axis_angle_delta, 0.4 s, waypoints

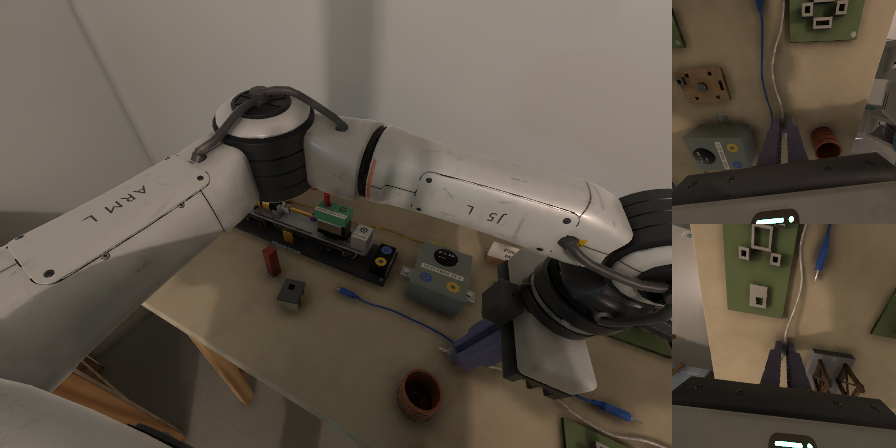R 317 -411 24, -2 -20 -98, 100 -10 0, 10. L 357 -87 28, 8 18 -98, -100 1 -8, 10. Base. Camera 149 29 410, 70 26 -66, 35 -94 0

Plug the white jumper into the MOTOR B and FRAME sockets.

right position: 1.9 3.8 4.0; rotation: 0.95 0.23 -0.22 17.1; gripper: 0.0
left position: 1.3 1.5 4.9; rotation: -0.25 -0.55 0.80 25.5; gripper: 0.0
base: 0.0 0.0 0.0
